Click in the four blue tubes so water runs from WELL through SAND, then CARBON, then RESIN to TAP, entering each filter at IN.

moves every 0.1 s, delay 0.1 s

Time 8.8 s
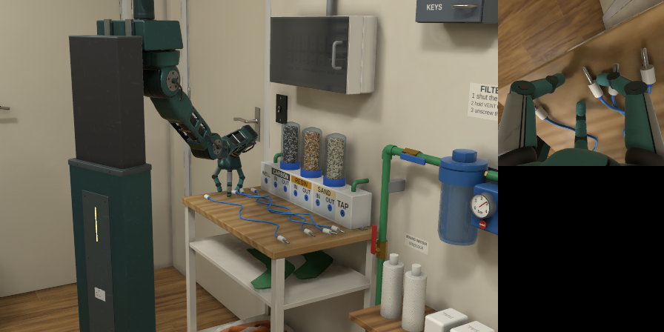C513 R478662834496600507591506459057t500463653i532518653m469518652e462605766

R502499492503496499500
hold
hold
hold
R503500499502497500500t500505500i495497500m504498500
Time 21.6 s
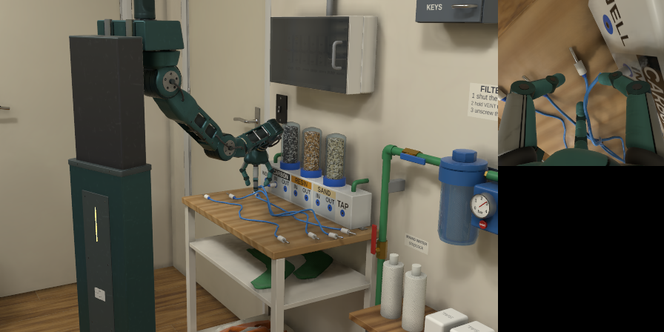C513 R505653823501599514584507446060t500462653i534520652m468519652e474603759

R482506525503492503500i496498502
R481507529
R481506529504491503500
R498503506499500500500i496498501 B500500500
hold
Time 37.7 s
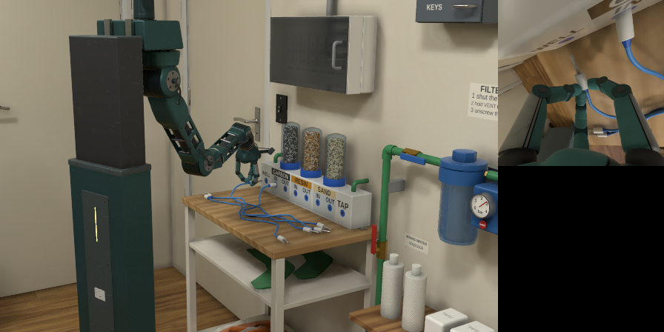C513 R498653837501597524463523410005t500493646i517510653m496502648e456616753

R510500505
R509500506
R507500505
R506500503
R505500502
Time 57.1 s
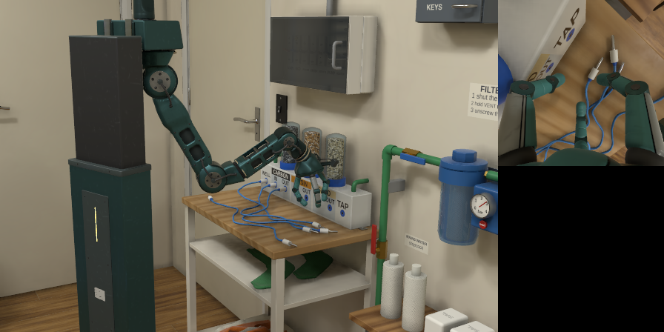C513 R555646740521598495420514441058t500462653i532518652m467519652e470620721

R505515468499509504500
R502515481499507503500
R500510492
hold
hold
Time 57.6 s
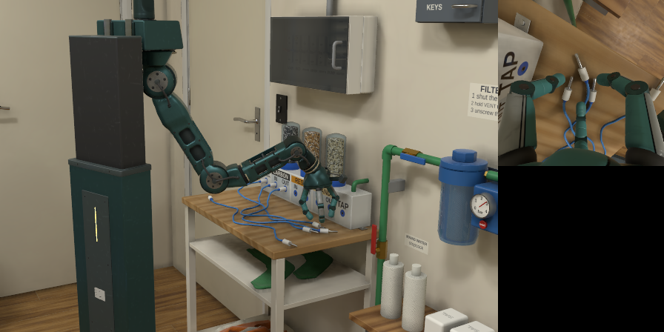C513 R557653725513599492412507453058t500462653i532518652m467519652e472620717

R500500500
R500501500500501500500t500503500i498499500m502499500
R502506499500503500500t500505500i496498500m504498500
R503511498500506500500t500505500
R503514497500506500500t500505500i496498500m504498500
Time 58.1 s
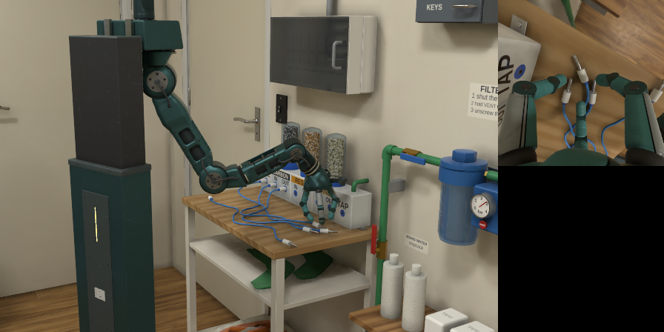C513 R557655725513599491411507455052t500466652i530517652m470518652e472620717

R502514498500505500500t500505500i496498500m504498500
R501512499t500505500i496498500m504498500
R500510500t500505500i496498500m504498500
R499507500t500505500i496498500m504498500
R499505500t500505500i496498500m504498500
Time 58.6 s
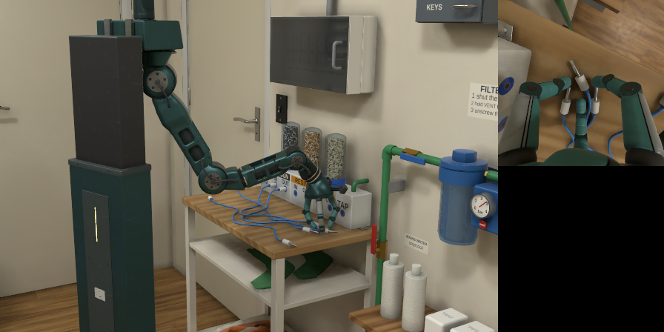C513 R558661724512599490408507461039t500474652i524514652m475514652e471620717

Rt500505500i496498500m504498500
R500501500t500505500i496498500m504498500
R500501500t500505500i496498500m504498500
R500502500t500505500i496498500m504498500
R500503500t500505500i496498500m504498500
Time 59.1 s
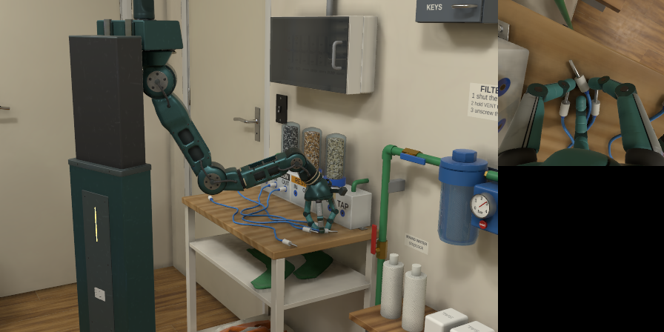C513 R558662724512599490408508461025t500481652i519511652m481511652e470620717

R500504500t500505500i496498500m503498500
R500505500t500503500i501500500m503498501
R500506500t500499500m503498501
R500506500
R500506499m502499501
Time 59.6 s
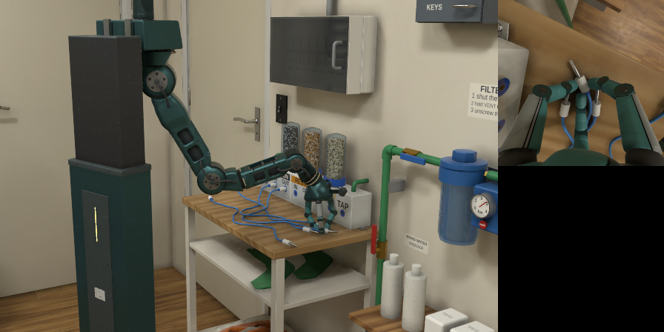C513 R558663724513599491408508461018t500485653i519511653m487507651e470620717

R500506499m502499502
Rm501499502
R500506499t500509496i490494495m506497497
Rt500524486i471483481m523487482
Rt500534475i458476462m535480463
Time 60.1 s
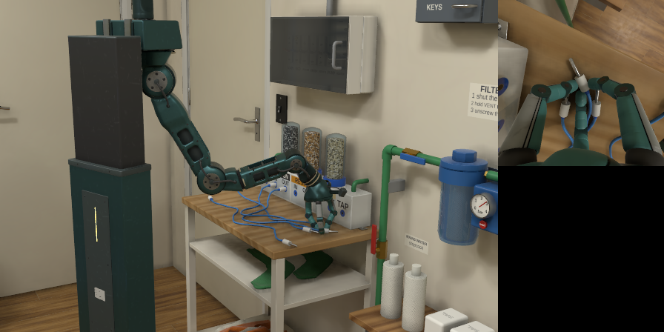C513 R558663724513599491408508461012t500488651i518510652m492505650e470621717

Rt500533473i455474456m537479458
Rt500531475i456474457m535480460
Rt500530476m535480462
R500502501
R500491505500497500500
R499479513499494500500
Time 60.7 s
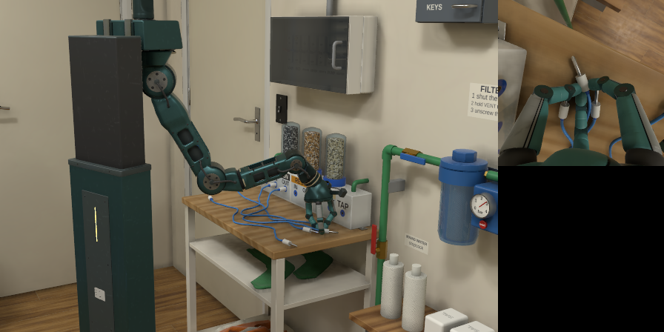C513 R558664724513599490408508461006t500493648i518510651m495503648e470621717

R495469529498489500500t500528478i457475461m533481465
R487468543497485501500t500523483i462478469m528484473
R480473553496483501500t500520487i465480474m525486478
R476480556496483500500t500524483i461478468m529484472
R473487556496483500500i461478469m528484473
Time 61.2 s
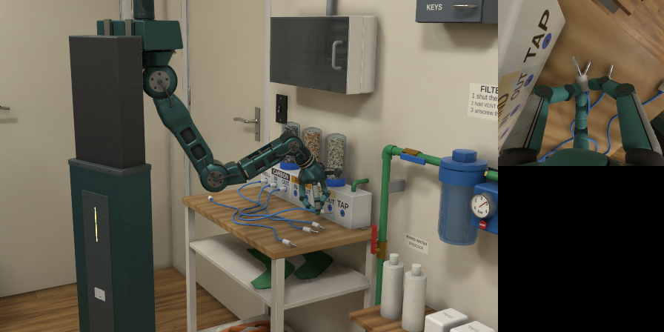C513 R553651740514598488418505442006t500493648i518510651m495503648e471620723

R470490555496483500500t500521486i465480473m525485477
R467494554496483500500
R464498553496483500500
R461502552496482500500
R461505550497482499500
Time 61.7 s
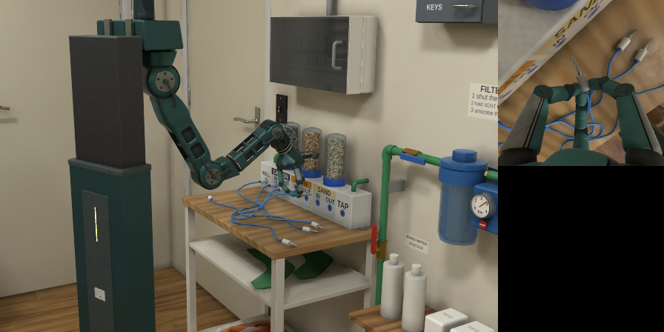C513 R537646768519597486440500420006t500492648i518510651m495503648e465621733

R466509544497483499500
R472514536497484500500
R483517525498487500500t500523485i463479471m527484475
R493517516499491500500t500521486i465480473m525485477
R499511507t500522484i463479471m527484475
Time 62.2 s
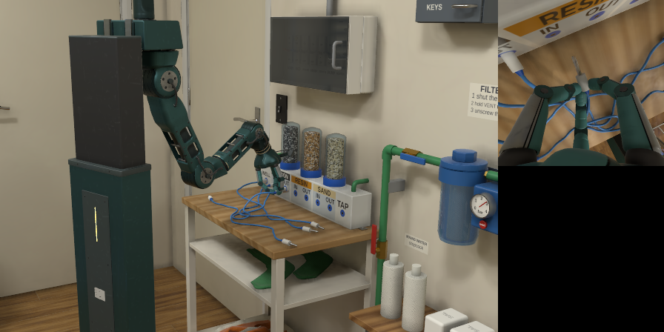C513 R521651789525596486465496406006t500492649i518510651m495503648e457622739

R500504502t500521486i465480474m525485478
hold
R500500500
R501500501
R508500505502500498500
R515500508503501496500
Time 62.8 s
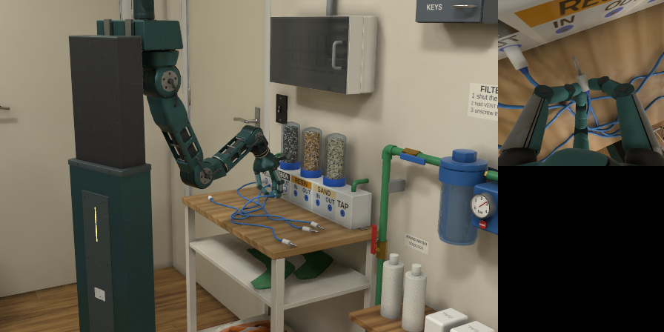C513 R521654791525596487469495405006t500492649i518510651m495503648e457622739

R516500508
R513500507501501498500
R510500505
R507500504
R505500503
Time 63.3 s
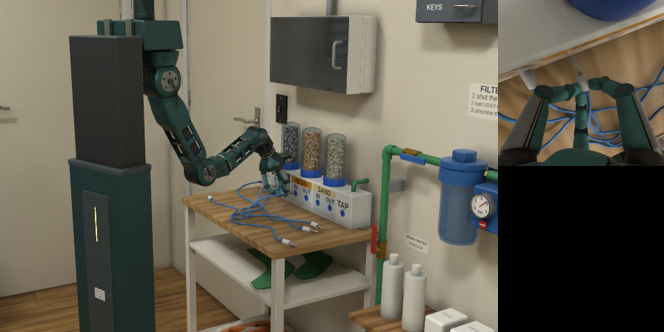C513 R528654795529595489467499406006t500492649i518510651m495503648e460620741

R505500503
hold
hold
hold
hold
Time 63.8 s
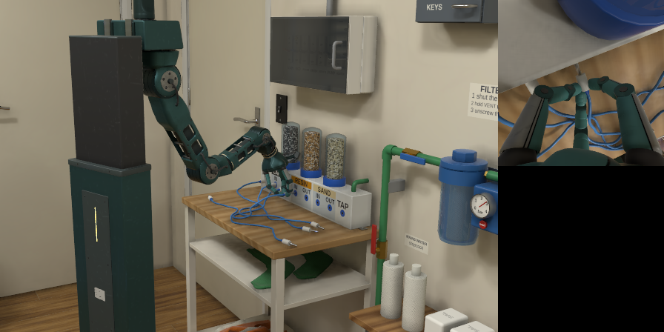C513 R530654796529595489467499406006t500492649i518510652m495503648e461619742

hold
R502499501
R504499502
R505499503501500498500
R505500503502499496500
R506499503504497492500t500524483i461477468m529483472
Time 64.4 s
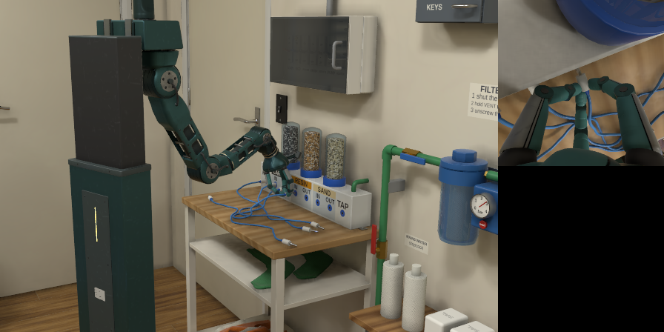C513 R531654797530595490467500406006t500493649i518510652m495503648e462619743

R508498504507496488500t500527479i458476462m532481466
R508499504508496487500t500530475i455474456m535480461
R507499504508496486500
R510497506507497487500
R514497508506497489500t500529476
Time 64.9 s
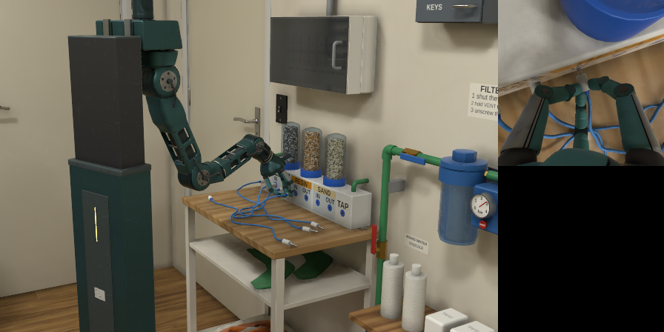C513 R532655797547588502474516405006t500493648i518510651m495503648e455623737

R517497510504498493500
R517498509
hold
R511497506
R506497503
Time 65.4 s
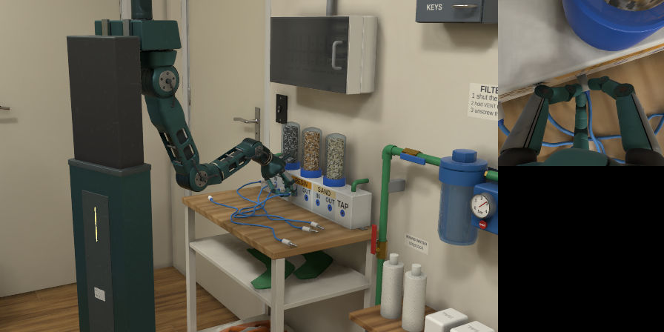C513 R535655799552585505476520405005t500494648i518510651m495503647e454624735

R501497500
R498497499
R496497497
R496497497
hold
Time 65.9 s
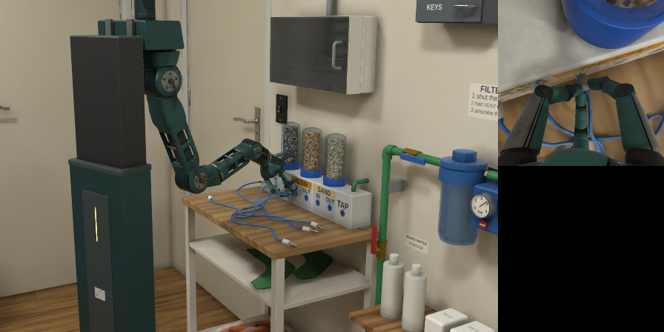C513 R534655799553584506477522405005t500494648i518510651m495503648e453625734

hold
R498498499t500526480i458476462m532482467
Rt500511492i472484481m517490486
Rt500492502i493496497m495503501
R496498498t500485505i501501501m486508505
R494499497t500486504m484509505
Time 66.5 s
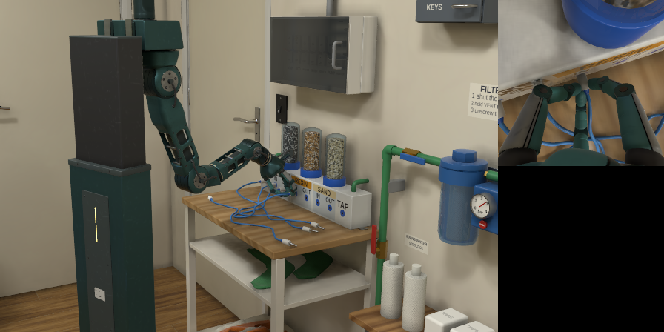C513 R534654799554584507477522405010t500490649i518511652m493504648e453625734

R492500496i501501500m484509505
R495500497m494504502
Rm499500500
Rm502499499
R500500500m502499499
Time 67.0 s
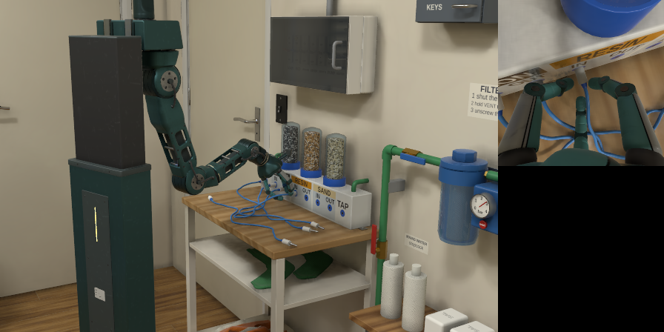C513 R532654797554584507478522405030t500478652i520511652m479512653e451626732

R499498499t500496500i503502500m499501499
R496489494500502502500t500491500i508504500m493504500
R494480487500505504500t500486500i512507500m488507500
R502477471500510507500m487508500
R512480456500514510500m489506500
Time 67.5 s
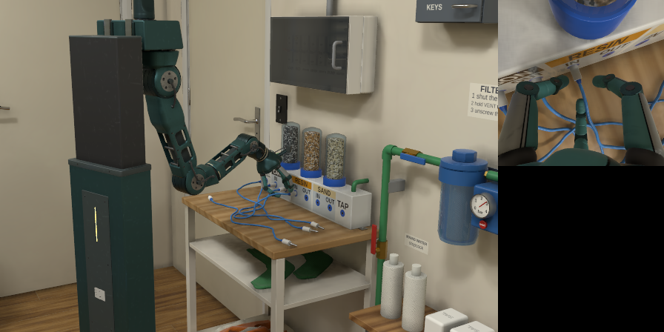C513 R531649794551586504472521406049t500467652i528516652m472516653e451626732

R520486446501515511500m492504499
R523491444501514511500
R524497443501514510500m501500499
R523500445501513510500m504498500
R521504445502513509500m505497500
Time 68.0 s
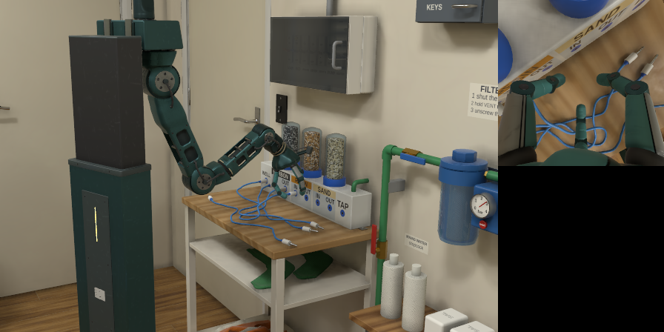C513 R541644766534594495446515417061t500463652i532518652m463522652e459624729

R518507445502512509500m504498501
R514511449502512508500
R511514456503511508500
R507517469502509506500
R504516482501506504500
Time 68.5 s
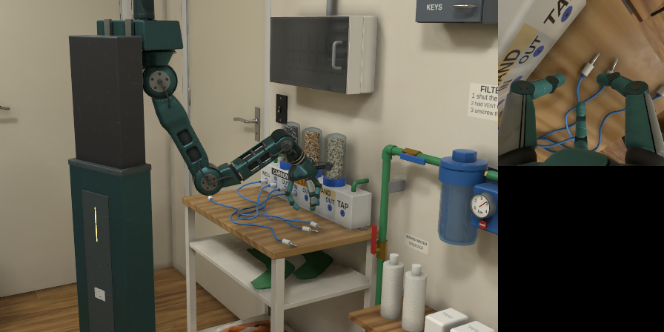C513 R549650740517598495428509431058t500463652i532519652m467519653e466622721

R501511493500503502500m501500500
hold
hold
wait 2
R501506499500503500500t500502500i498499500m503498500
R503511498500506500500t500504500i496498500m505497500
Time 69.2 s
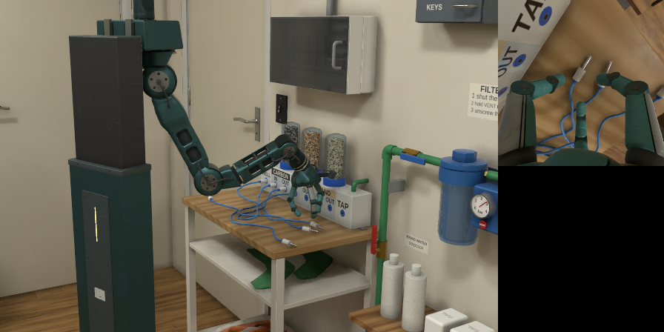C513 R549653737514599495425507434058t500463652i532519652m467519653e467622719

R503515498500506500500t500504500
R502514499500505499500t500504500i496498500m505497500
R501512500t500504500i496498500m505497500
R500510500t500504500i496498500m505497500
R500507500t500504500i496498500m505497500
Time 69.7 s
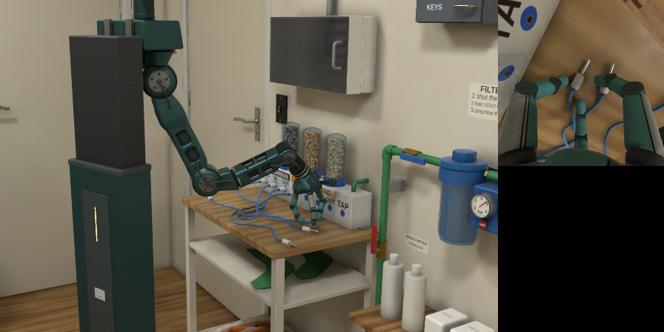C513 R550660737514599493420508440045t500469652i527516652m474515653e465623719

R500505500t500504500i496498500m505497500
Rt500504500i496498500m505497500
Rt500504500i496498500m505497500
R500501500t500504500i496498500m505497500
R500502500t500504500i496498500m505497499
